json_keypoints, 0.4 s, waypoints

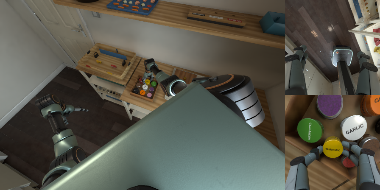R 548 -416 909, 1 1 -100, 21 98 1, 45, tips 0 -31 145, 12 31 146, -12 31 146. L 544 238 1006, 0 0 -100, 0 -100 0, 126, tips 0 75 145, 12 -74 147, -12 -74 147. Base. Camera 106 -38 1684, 39 -28 -88, -58 -82 0
{"right": {"points": [546.9, -416.6, 1029.0, 540.7, -447.4, 908.8, 554.5, -384.0, 909.3], "thumb": [0.0, -31.2, 144.8], "index": [11.5, 30.6, 146.1], "middle": [-11.5, 30.8, 146.0]}, "left": {"points": [544.0, 237.9, 1126.5, 543.8, 165.0, 1006.4, 543.8, 311.1, 1006.5], "thumb": [0.0, 75.1, 145.4], "index": [11.5, -74.1, 146.5], "middle": [-11.5, -74.1, 146.5]}, "base": [0.0, 0.0, 0.000]}

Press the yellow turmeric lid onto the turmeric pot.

{"right": {"points": [546.5, -416.5, 1026.4, 539.1, -451.3, 906.2, 554.6, -380.2, 906.7], "thumb": [0.0, -35.7, 144.9], "index": [11.5, 33.9, 146.2], "middle": [-11.5, 34.3, 146.3]}, "left": {"points": [544.9, 237.4, 1126.2, 544.6, 164.6, 1006.1, 544.6, 310.7, 1006.3]}, "base": [0.2, 0.0, 0.000]}
